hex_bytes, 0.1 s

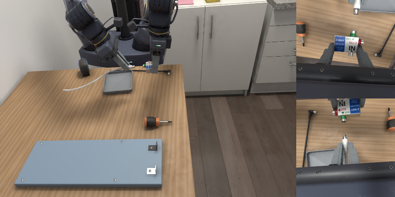R -121 448 744, 51 86 0, 1 0 -100, 11. L -18 448 732, -17 99 0, -1 0 100, 49. Camera 582, -6 63 77, 100 9 0

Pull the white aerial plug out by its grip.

7A48267D08017E2801FEF85B83B811800800800A56
